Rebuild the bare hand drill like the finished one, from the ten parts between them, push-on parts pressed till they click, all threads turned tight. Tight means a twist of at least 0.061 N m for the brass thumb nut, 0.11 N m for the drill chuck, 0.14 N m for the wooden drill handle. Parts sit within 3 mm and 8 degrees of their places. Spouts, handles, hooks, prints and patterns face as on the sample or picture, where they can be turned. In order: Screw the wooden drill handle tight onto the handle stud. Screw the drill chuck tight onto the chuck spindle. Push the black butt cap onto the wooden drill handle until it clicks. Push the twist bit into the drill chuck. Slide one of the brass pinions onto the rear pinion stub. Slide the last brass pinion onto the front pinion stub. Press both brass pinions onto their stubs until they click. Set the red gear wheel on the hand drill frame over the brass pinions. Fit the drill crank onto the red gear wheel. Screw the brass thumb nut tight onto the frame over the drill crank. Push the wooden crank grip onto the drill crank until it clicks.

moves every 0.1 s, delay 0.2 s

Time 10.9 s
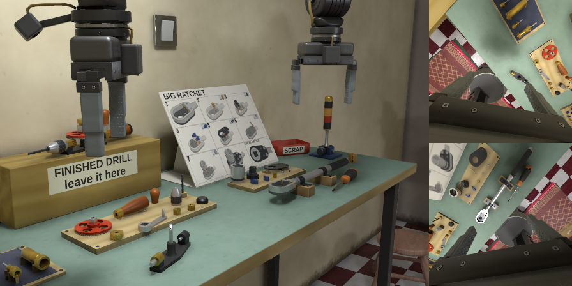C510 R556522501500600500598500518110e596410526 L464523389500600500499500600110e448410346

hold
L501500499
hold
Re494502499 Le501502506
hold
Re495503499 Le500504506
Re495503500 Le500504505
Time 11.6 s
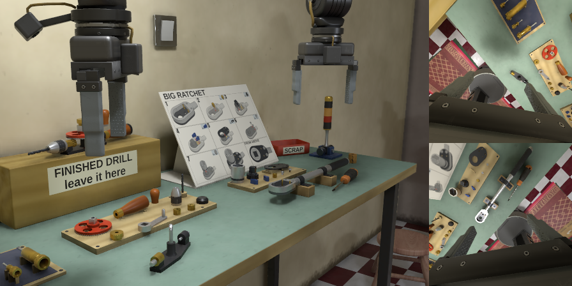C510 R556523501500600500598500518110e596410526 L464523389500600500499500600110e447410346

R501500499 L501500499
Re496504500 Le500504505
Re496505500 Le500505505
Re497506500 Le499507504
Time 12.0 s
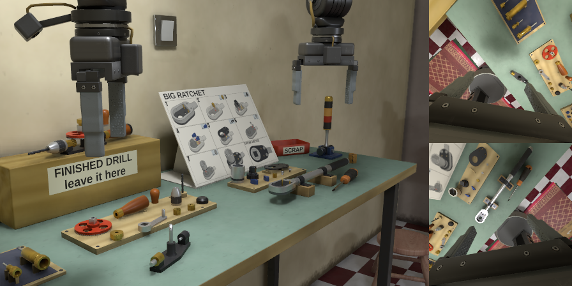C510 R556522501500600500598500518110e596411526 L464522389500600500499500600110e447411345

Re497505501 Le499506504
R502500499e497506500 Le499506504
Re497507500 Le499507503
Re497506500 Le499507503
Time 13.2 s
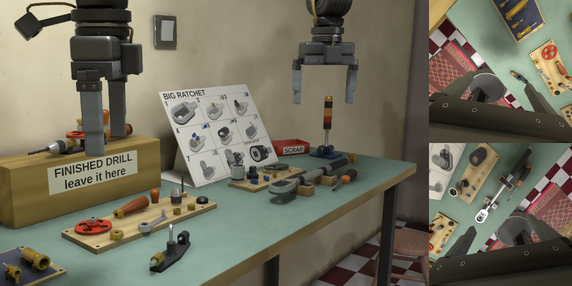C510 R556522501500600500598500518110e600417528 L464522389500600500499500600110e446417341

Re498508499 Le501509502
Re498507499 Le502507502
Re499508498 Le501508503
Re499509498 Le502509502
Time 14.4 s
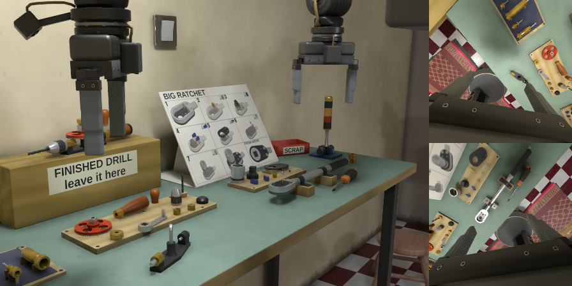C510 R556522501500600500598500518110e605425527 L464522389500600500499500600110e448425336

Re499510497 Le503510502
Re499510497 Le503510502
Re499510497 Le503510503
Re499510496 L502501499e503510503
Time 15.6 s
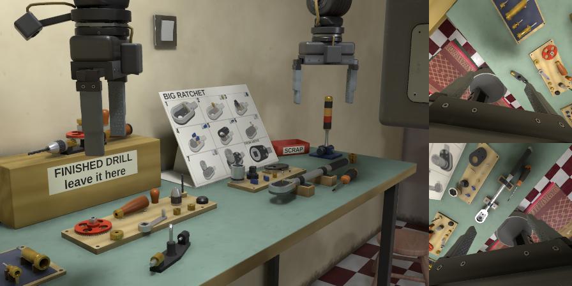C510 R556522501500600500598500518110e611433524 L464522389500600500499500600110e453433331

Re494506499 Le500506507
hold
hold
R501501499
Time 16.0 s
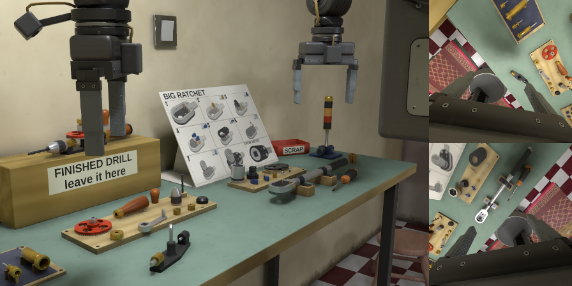C510 R556522501500600500598500518110e612434523 L464522389500600500499500600110e453434330

hold
hold
hold
L501504505500498500460
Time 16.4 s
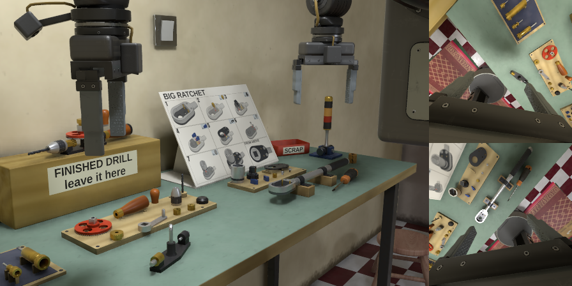C510 R556522501500600500598500518110e612434523 L464522389500600500499500600110e453434330

L500508513500495500460
L499513527500491500460
R501501499 L498518539500486500460
L498524551500482500460
L497527558500479501469
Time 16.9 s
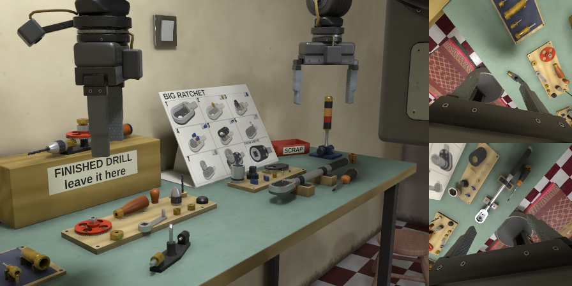C510 R556522501500600500598500518110e612434523 L463526396500600500490500600073e452437340

L497529562500477501500
L497530564500476501500
L497531566501475500500e520530571
L496531567501475501500
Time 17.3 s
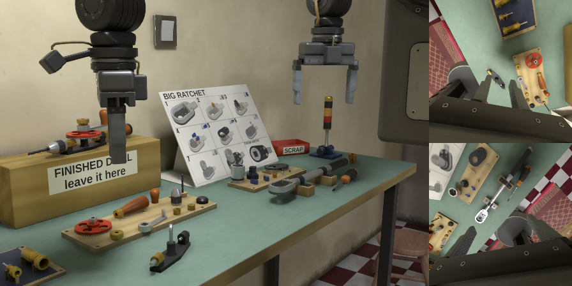C510 R556522501500600500598500518110e612434523 L461536419500600499462501593038e454445365

L496531566501476501500
L497530561501477501500
L498530551501480501500
L499529540501484501500
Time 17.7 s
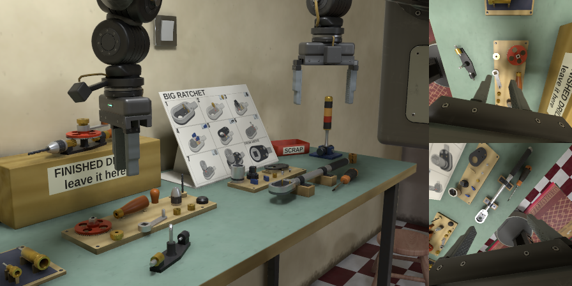C510 R556522501500600500598500518110e612434523 L458548445500600499434501575038e463457390

L499526525500489501500
L500523513500494500500
L500517504501497500500
L501512499
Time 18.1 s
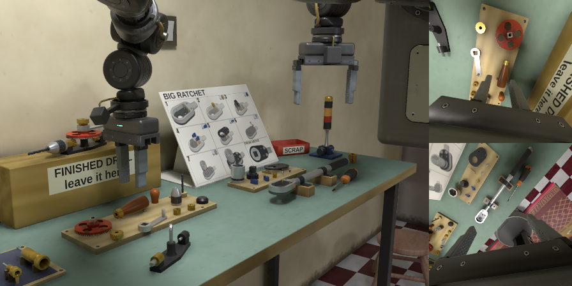C510 R556523501500600500598500518110e612434523 L457559461500600499421501561038e474468404

hold
hold
hold
hold
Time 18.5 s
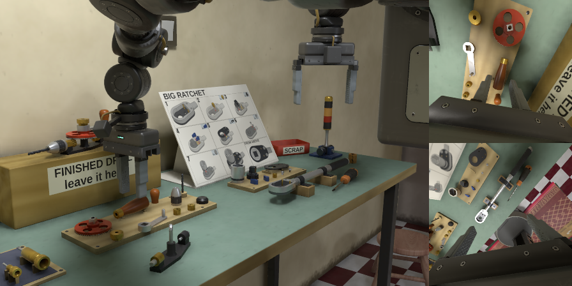C510 R556522501500600500598500518110e612434523 L456563462500600500420500560038e474470404

hold
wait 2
L502505495
L502510495
L502518495
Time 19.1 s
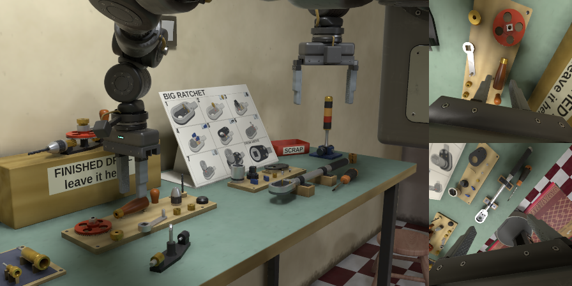C510 R556523501500600500598500518110e612434523 L456563462500600500420500560038e474470404

L502521495
L502518495
L502511496
L502505496
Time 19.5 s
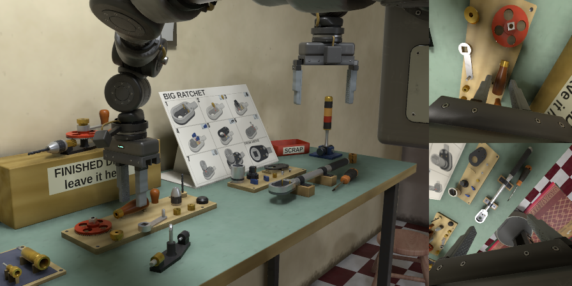C510 R556523501500600500598500518110e612434523 L456569462500600500420500560038e475475405

hold
hold
L502501495500500500477
hold
hold
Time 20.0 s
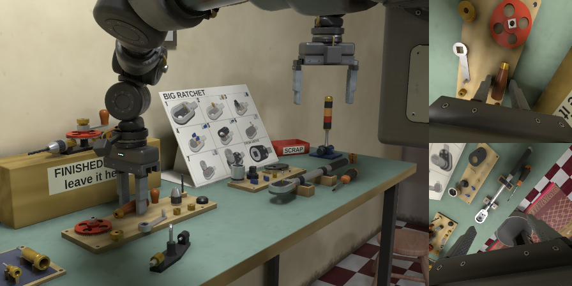C510 R556523501500600500598500518110e612434523 L456571462500600500420500560038e475476405

hold
hold
hold
R498501495497498502460 L503498496
R495502492495496505460 L503495496
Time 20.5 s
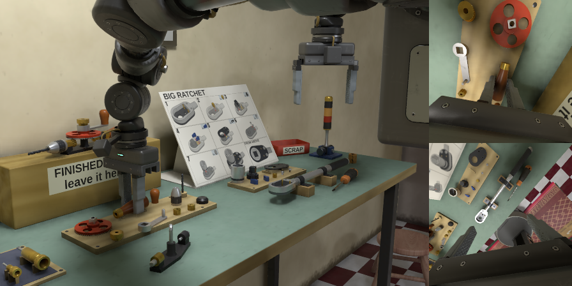C510 R556523501500600500598500518110e612434523 L456571462500600500420500560024e475476405

R491504486491494509460 L503490496
R488505481487492514500 L504484495
R483506476483490518460 L508477494
R480506472480488522460 L515471493499501501500
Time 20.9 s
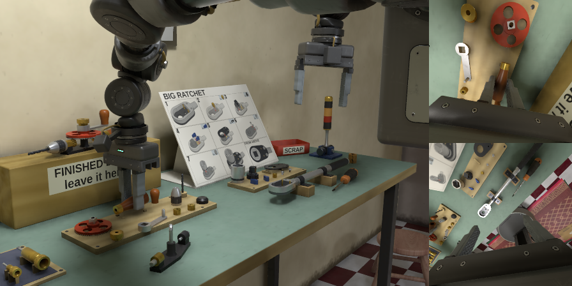C510 R553524497490599488596513525080e618439526 L456567462500600500420500560024e474474404

R477506469479487526472e526540509 L527468491e501476500
R476505467479487529500 L539467489498501501500
R476504467480487531500 L552467486498501501500
R477503469481488531500 L559469483498501501500e508473503
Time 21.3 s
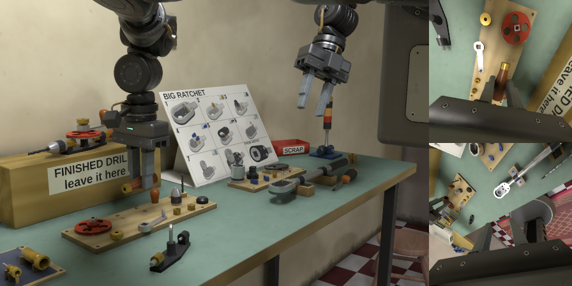C510 R544526485465584458581549531038e630454530 L465555460499600499421499561024e471463401

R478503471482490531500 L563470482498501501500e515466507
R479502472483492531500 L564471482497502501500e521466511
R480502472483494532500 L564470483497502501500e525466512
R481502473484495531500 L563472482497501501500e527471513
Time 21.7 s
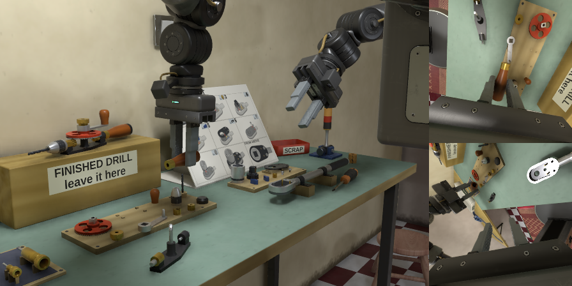C510 R536527473446552434550583524038e636471531 L488543455496600497422499562024e474449401

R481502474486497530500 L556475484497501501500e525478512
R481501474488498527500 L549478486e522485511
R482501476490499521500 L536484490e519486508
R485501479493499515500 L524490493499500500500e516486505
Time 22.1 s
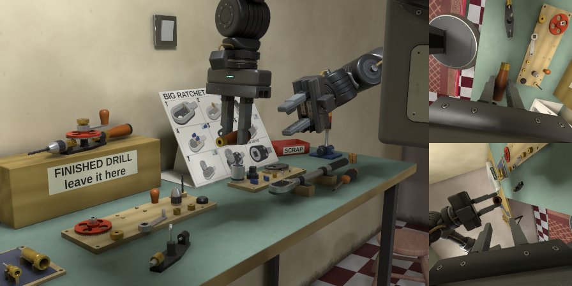C510 R528527463437514424513599507038e632488529 L510532450494600494423499564024e484438405

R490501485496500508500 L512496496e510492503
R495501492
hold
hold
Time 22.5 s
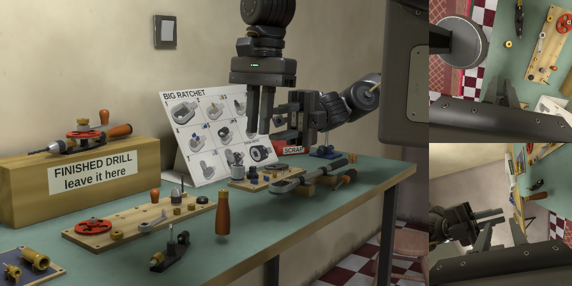C510 R524527457436500423500600500038e626496528 L516529448494600494423500564015e489433406

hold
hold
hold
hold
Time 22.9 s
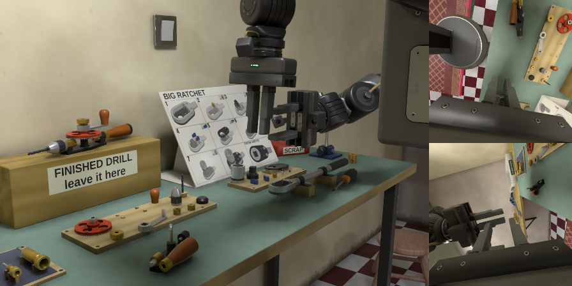C510 R524527457436500423500600500038e626496528 L516530448494600494423500564015e489433406

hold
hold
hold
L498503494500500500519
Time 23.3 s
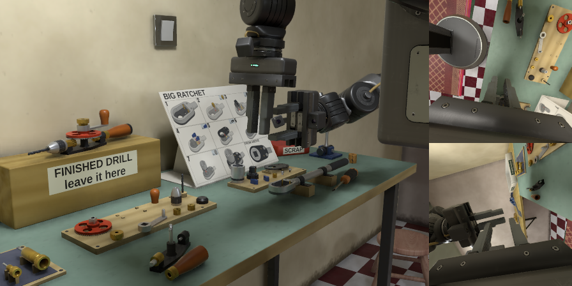C510 R524527457436500423500600500038e626496528 L516530448494600494423500564015e489433406

L495507490
L488513481501499500500
L483518474502499499500
L474525464502499498500
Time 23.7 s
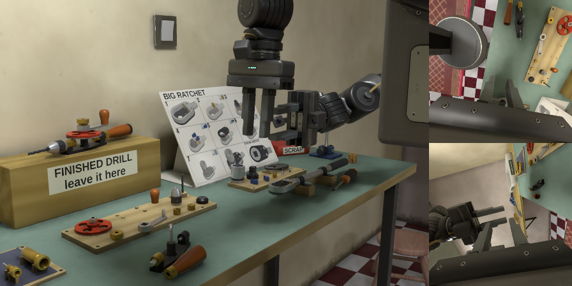C510 R524527457436500423500600500038e626496528 L514532445494600494423500563034e485434404

L469530457502499498500e457522470
L466533453502499498500e457524465
L467532454502498499500
L469532455502498499500
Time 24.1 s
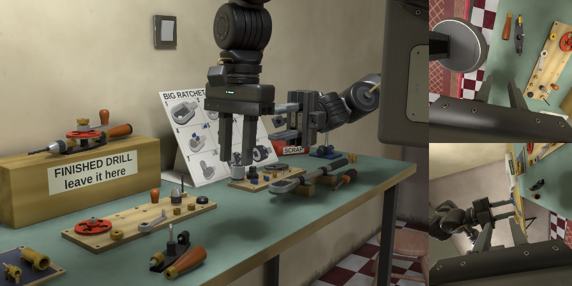C510 R524527457436500423500600500038e625496528 L503543429497600497422499562034e470441393

L471531459502499499500
L475532464501499498500
L480531471
L488527481e487523484
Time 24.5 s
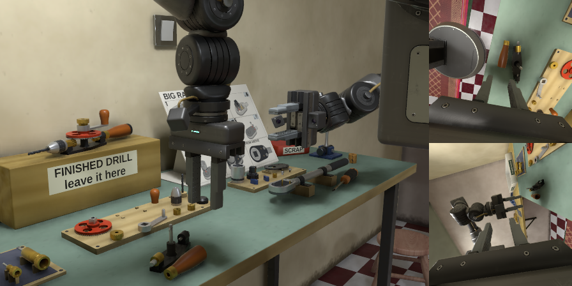C510 R524527457436500423500600500038e626496528 L491555413499600500420500561034e457451377

L494521490501500500500e495517494
L499514497e497512498
L500509499
L501505499
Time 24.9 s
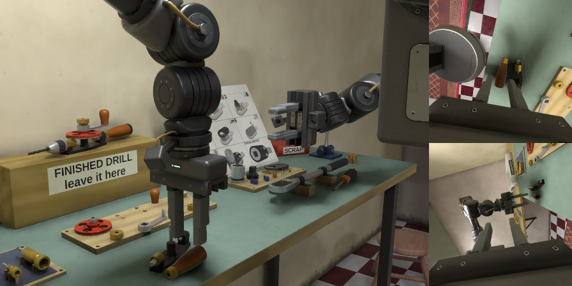C510 R524527457436500423500600500038e625496528 L488564408500600500420500560034e454458372

hold
hold
hold
hold
L501503500500499500500
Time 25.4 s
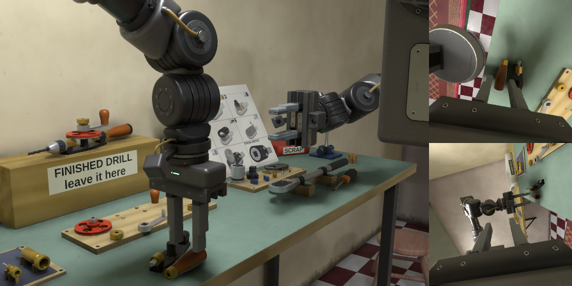C510 R524527457436500423500600500038e625496528 L488565408500600500420500560034e453459372

L501506500
L501512500500499500500
L501516501500499500500
L500518500
L500516500500499500500
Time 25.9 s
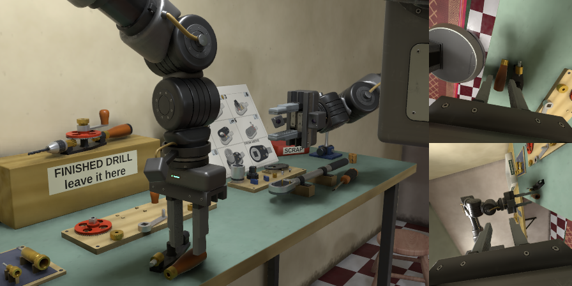C510 R524527457436500423500600500038e625496528 L488568408500600500419500559034e453463373

L501511499
L502506499
L501503499
hold
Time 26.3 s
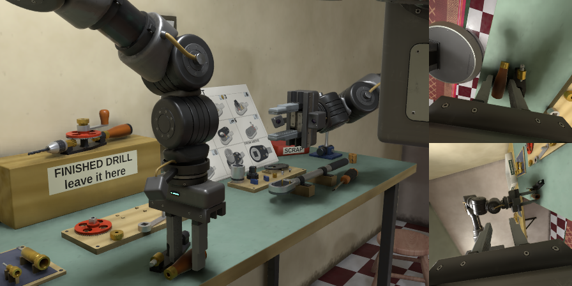C510 R524527457436500423500600500038e625496528 L487573408500600500419500558034e453467373

L501502499
L501502499500500500481
hold
hold
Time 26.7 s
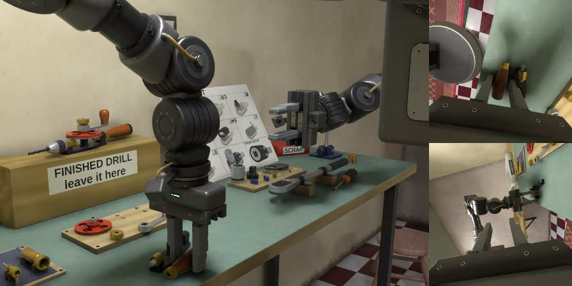C510 R524527457436500423500600500038e625496528 L487573409500600500419500558034e453467373

hold
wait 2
R502500501 L501500499
R503500502 L501498499
L501492499
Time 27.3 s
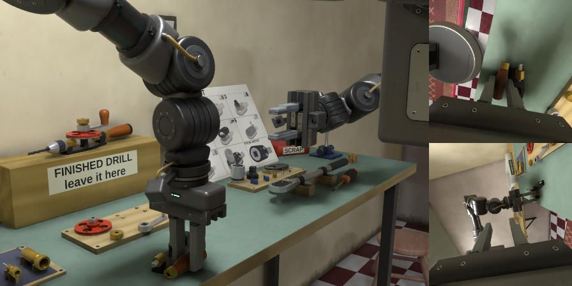C510 R524527457436500423500600500038e626496528 L487573409500600501419500558024e453467373

L502485499
R499500497501500500500 L504478502
R498501495 L506473506499500501500
R498501496 L512469513e512473516
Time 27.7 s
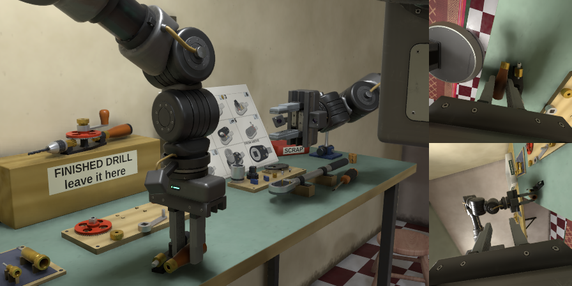C510 R524527458436500423500600500038e626496528 L488568409500600501419500558024e453463373

R500501498 L518466521498501501500
L526463531498502501500
L532462539498502501500
L534464542498502502500
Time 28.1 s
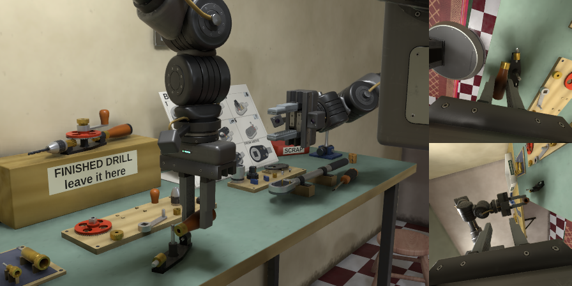C510 R523527457436501423500600501038e625496528 L493555417499600498420500559024e459451381

L535466542498502502500
L534466541498502501500e539478534
L533467540498502501500
L530470536499502501500
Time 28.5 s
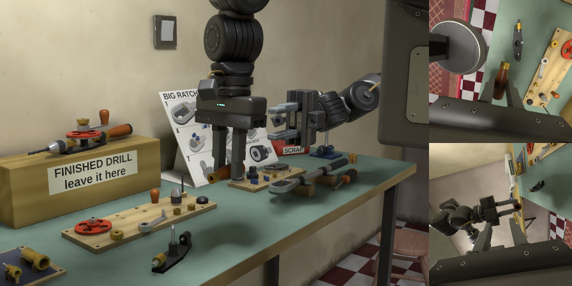C510 R523527457436501423500600501038e625496528 L506541434497600495421500562024e474440397

L526475530499502501500
L518482521
L511489513
L505496505500500500500
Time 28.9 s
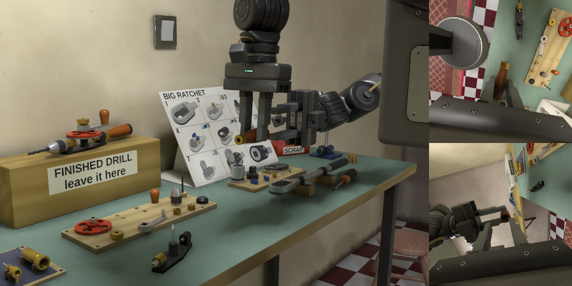C510 R523527457436501423500600501038e625496528 L515530447496600493423501563024e487434405

hold
hold
hold
hold
hold
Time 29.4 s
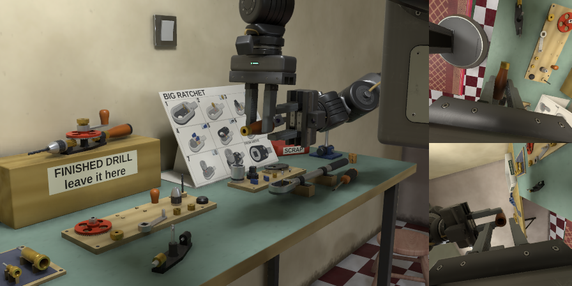C510 R523527457436501423500600501038e625496528 L516529449496600493423501563024e488433406

hold
R500501498
R499501496499499500500
R496501493
R493501491
R491501488500500499500 L501500499
R490501487
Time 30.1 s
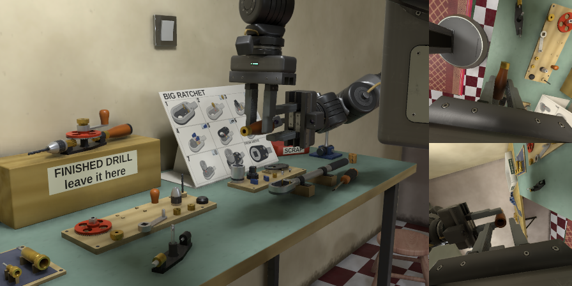C510 R522527455437500422500600500038e623497528 L516529449496600493423501564024e488433406

R492500488
R494500491
hold
R500501497
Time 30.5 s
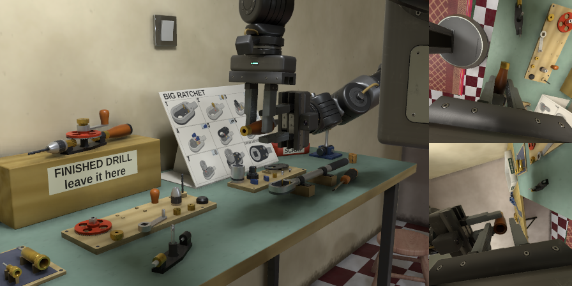C510 R518527451437501422501600500038e618499527 L516529449496600493423501564024e488433406

hold
R501501498500500500477
hold
hold
hold
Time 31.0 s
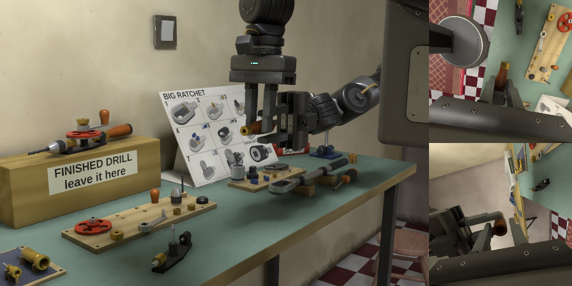C510 R518527450437501422501600500033e618499527 L516529449496600493423501564024e488433406

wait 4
L501501498500500501516
hold
hold
R501500500500500500500 L501500499500500500500
